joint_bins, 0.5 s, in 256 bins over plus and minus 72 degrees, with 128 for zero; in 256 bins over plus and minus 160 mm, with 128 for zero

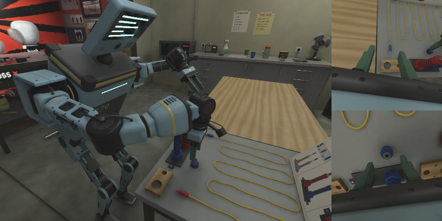R joints 115 9 -76 65 -101 99 54, 605 -47 70, -1 0 -100, 1 -100 0, 56. L joints 126 62 -72 133 65 -83 -120, 516 236 233, 72 -10 -68, -16 -99 -3, 50. Torso joints 354. Base. Camera 721 -535 497, -41 80 -45, 89 46 1

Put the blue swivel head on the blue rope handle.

128 128 128 128 128 128 128 130 129 133 126 131 125 132 130 116 128 128 128 128
